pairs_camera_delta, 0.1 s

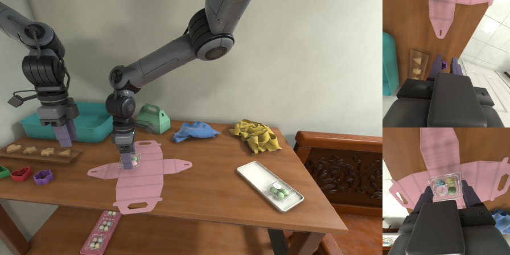R -226 113 653, -4 88 48, -16 -48 86, 72. L -379 38 551, -4 88 48, 8 48 -87, 25. Base. Camera 474, 4 -87 -48

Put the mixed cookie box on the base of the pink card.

R: position x=+0 y=+14 z=+8 grip=-2 | L: position x=+0 y=+0 z=+0
